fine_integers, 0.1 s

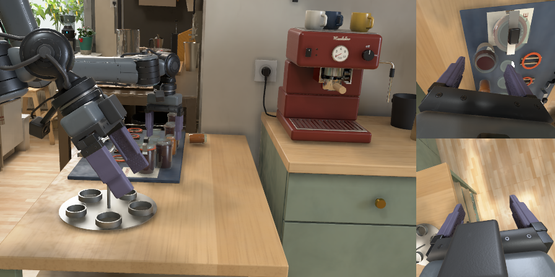R 451 -290 1049, 56 -6 -82, -9 -100 1, 94. L 450 406 919, 0 0 -100, -97 26 0, 80. Base. Camera 550 -958 1302, 2 96 -28, 100 -1 4
45060,-29020,104863,29665,-1374,9196,9400,45014,40598,91898,19088,-24932,18,8000,0,0,0

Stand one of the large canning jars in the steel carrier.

45067,-29031,104868,29666,-1374,9199,9400,45068,40512,89798,19095,-24936,7,8000,-4,0,0
